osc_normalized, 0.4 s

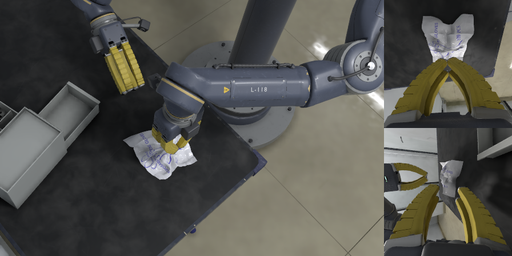R 662 17 85, 28 86 -42, -13 -40 -91, 41. L 703 190 104, 0 0 -100, -99 14 0, 0. Camera 1103 449 1115, -40 -22 -89, -68 73 12

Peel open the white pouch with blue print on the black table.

[0.000, 0.000, 0.000, 0.000, 0.000, 0.000, 0.27, 0.020, 0.120, -0.085, 0.196, -0.033, -0.018, 0.29]
